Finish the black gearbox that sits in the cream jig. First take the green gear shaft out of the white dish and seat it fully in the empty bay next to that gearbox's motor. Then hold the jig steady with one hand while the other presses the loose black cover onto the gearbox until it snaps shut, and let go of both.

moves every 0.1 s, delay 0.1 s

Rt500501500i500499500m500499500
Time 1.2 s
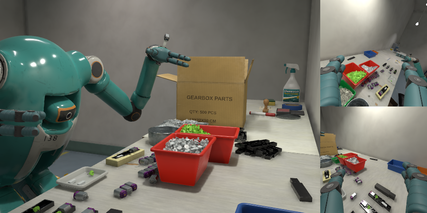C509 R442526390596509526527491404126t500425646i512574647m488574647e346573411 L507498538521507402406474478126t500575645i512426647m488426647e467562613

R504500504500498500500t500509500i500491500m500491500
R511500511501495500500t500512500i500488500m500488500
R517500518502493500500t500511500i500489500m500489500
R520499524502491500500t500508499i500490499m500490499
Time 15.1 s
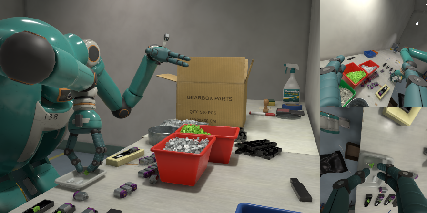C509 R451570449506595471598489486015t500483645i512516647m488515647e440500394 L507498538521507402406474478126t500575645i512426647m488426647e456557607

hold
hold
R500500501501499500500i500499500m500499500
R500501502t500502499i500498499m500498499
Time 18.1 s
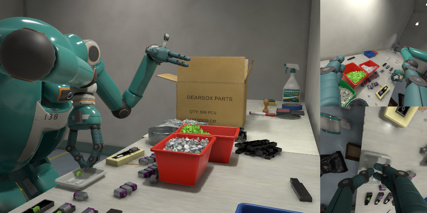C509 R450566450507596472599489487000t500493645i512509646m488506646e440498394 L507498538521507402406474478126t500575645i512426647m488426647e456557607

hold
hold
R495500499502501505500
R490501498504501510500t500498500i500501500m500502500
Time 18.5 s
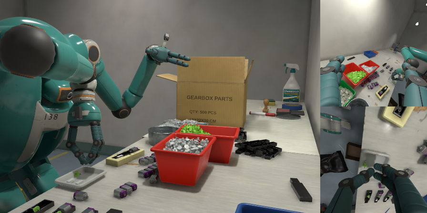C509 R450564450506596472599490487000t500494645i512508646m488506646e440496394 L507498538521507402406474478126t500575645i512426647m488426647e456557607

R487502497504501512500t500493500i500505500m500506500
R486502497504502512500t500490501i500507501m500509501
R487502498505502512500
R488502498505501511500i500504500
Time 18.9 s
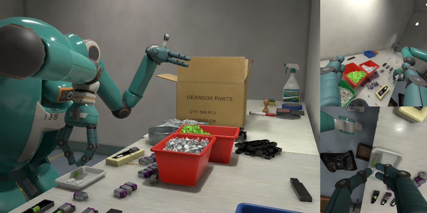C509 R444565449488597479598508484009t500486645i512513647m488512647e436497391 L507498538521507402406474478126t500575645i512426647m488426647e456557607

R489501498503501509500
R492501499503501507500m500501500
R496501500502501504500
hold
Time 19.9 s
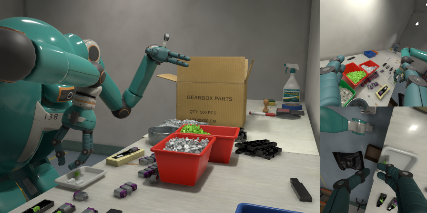C509 R439566449476596483596522484015t500484646i512516647m488515647e433498388 L507498538521507402406474478126t500575645i512426647m488426647e456557607

R503503498
R504502498
R504501498
R505501498
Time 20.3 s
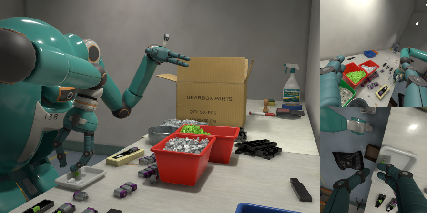C509 R441567448476596483596522484015t500484646i512516647m488515647e433499388 L507498538521507402406474478126t500575645i512426647m488426647e456557607

R506500498
R506500499
R506500500
R506500501
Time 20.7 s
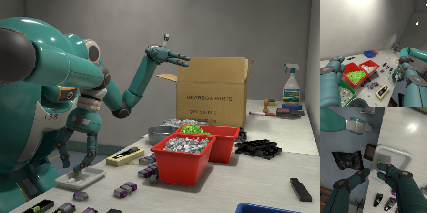C509 R443567447476596483596522484015t500484646i512516647m488515647e433498388 L507498538521507402406474478126t500575645i512426647m488426647e456557607

R507500502
R506499503
R505498503
R503496501
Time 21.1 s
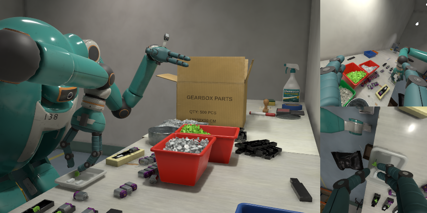C509 R446567448476596483596522484015t500484646i512516647m488515647e434499389 L507498538521507402406474478126t500575645i512426647m488426647e456557607

R499494498
R493495495
R488497494
R487500494e493495495
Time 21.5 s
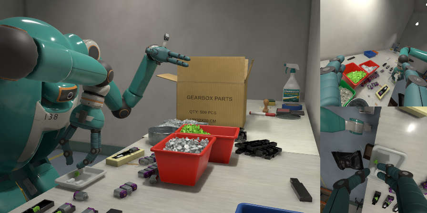C509 R444565447476596483596522484015t500484646i512516647m488515647e434497389 L507498538521507402406474478126t500575645i512426647m488426647e456557607

R488501495
R493501497
hold
hold
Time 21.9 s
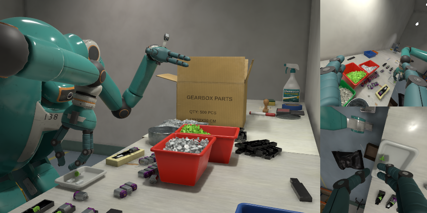C509 R440565446476596483596521484015t500484646i512516647m488515647e431496386 L507498538521507402406474478126t500575645i512426647m488426647e456557607

hold
R499503503
R498505505
R499506504500501500500
R500506502
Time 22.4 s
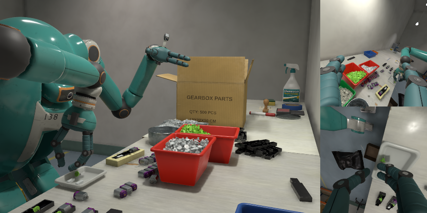C509 R440566447476596483596522484015t500484646i512516647m488515647e432497387 L507498538521507402406474478126t500575645i512426647m488426647e456557607

R502505501
R503503499
R503502499
R503501499
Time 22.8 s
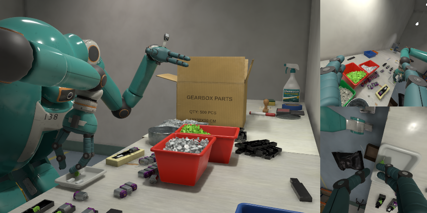C509 R441568447476596483596522483013t500484646i512513645m488515647e432498387 L507498538521507402406474478126t500575645i512426647m488426647e456557607

R504501499i500504502
R504501498i500505503
R504500499i500506503
R504500499i500507503
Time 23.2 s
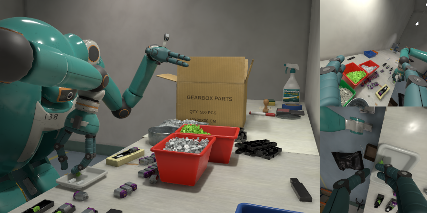C509 R442568447476596484596522483013t500484646i512512645m488515647e432498387 L507498538521507402406474478126t500575645i512426647m488426647e456557607

R504501500i500508503
R504501500
R504502500i500509503
R504502500i500510503
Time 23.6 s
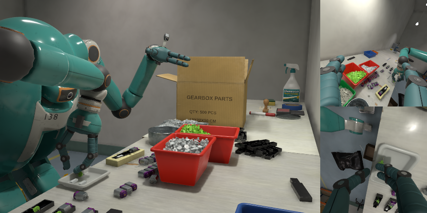C509 R443568447476596484596522483013t500483646i512512646m488515647e432498388 L507498538521507402406474478126t500575645i512426647m488426647e456557607

R504502501
R504501501i500511503
R503499500i500512504
R501496499
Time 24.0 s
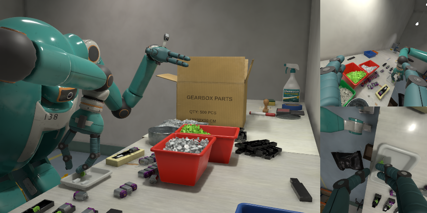C509 R445568447476596484596522483013t500483646i512513646m488515647e433498388 L507498538521507402406474478126t500575645i512426647m488426647e456557607

R497495495i500510503
R494495493i500505501
R495496495i500496499
Ri500493498
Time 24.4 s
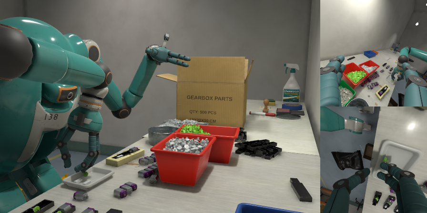C509 R444566445476596483596522483019t500484646i512523649m488515647e431497387 L507498538521507402406474478126t500575645i512426647m488426647e456557607

Ri500493498
hold
R501501501i500498499
R505502503
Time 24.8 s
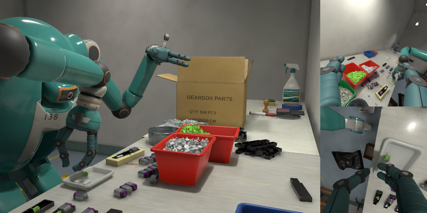C509 R443566445476596483596522483015t500484646i512517647m488515647e431496386 L507498538521507402406474478126t500575645i512426647m488426647e456557607

R509504505500499500500
R507505504
R503505502
R502504500
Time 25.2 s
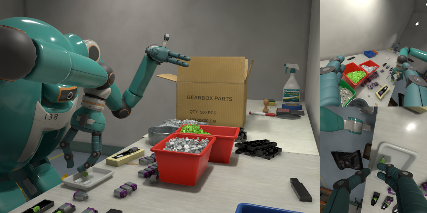C509 R446567446476596483596522484015t500483646i512516647m488515647e433498388 L507498538521507402406474478126t500575645i512426647m488426647e456557607

R503502499
R503501499
R504501499
R504501499
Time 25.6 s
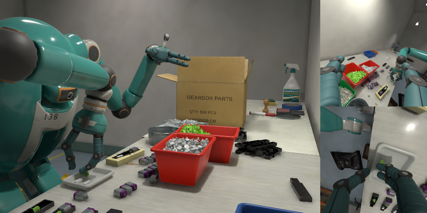C509 R447568446476596483596522484014t500484646i512514646m488515647e433498388 L507498538521507402406474478126t500575645i512426647m488426647e456557607

R504501500
Ri500504502
hold
Ri500505502
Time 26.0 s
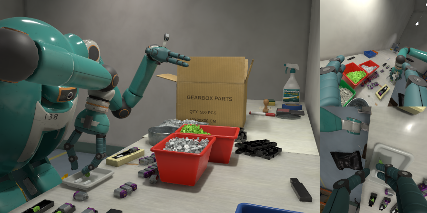C509 R449568446476596483596522484013t500483646i512513646m488515647e434498389 L507498538521507402406474478126t500575645i512426647m488426647e456557607

Ri500505502
hold
R501501500i500506502
R502500500
R502500500i500507502
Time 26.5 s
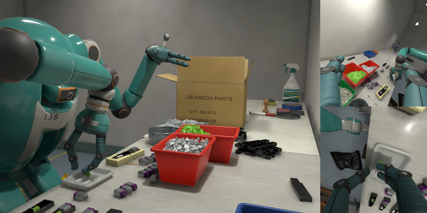C509 R449568446476596483596521484014t500483646i512513646m488515647e434498389 L507498538521507402406474478126t500575645i512426647m488426647e456557607

R502500500
R501499499i500506502
R500498499
R498497496
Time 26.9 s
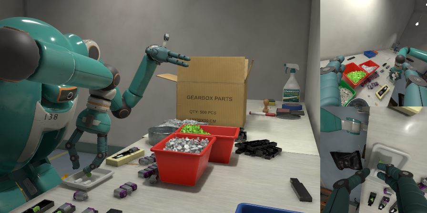C509 R449567446476596483596521484015t500483646i512517647m488515647e434498389 L507498538521507402406474478126t500575645i512426647m488426647e456557607

R497497494i500503501
R498498495i500499500
Ri500496499
hold
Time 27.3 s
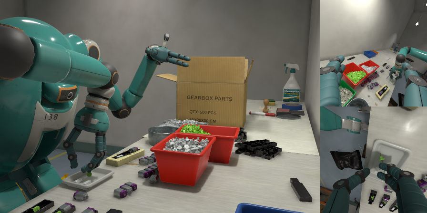C509 R449566444476596483596521484017t500483646i512520648m488515647e432497388 L507498538521507402406474478126t500575645i512426647m488426647e456557607

Ri500497499
R500500501
R501501505
R502502510
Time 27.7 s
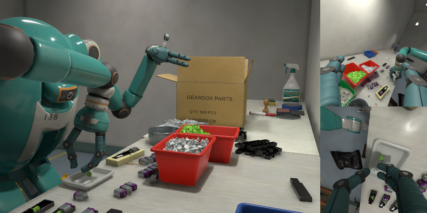C509 R449566444476596483596522484015t500483646i512516647m488515647e432497388 L507498538521507402406474478126t500575645i512426647m488426647e456557607

R501502512
R499503510
R499505506
R499506503
